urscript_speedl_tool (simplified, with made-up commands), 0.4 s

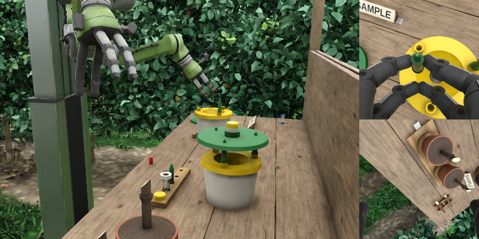R -150 100 693, 13 93 -35, 65 -34 -68, 126, tips 18 -74 147, 18 74 147, -18 74 147, -18 -74 147. L 125 253 1484, 61 79 6, 8 2 -100, 8, tips 19 10 146, 18 -14 146, -18 -5 145, -18 5 145. Base. Camera 453, 0 25 97, 100 0 0

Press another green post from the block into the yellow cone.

right: speedl(in_tool([0.000, 0.000, 0.000, 0.00, 0.00, 0.00]), a=5)
right: rq_move(0)
right: set_thumb([0.000, 0.000, 0.000])
right: set_index([0.000, 0.000, 0.000])
right: set_middle([0.000, 0.000, 0.000])
right: set_ring([0.000, 0.000, 0.000])
left: speedl(in_tool([0.030, 0.000, 0.039, 0.00, 0.00, 0.00]), a=5)
left: rq_move(255)
left: set_thumb([0.000, 0.000, 0.000])
left: set_index([0.000, 0.000, 0.000])
left: set_middle([0.000, 0.000, 0.000])
left: set_ring([0.000, 0.000, 0.000])
set_base([0.000, 0.000, 0.000])
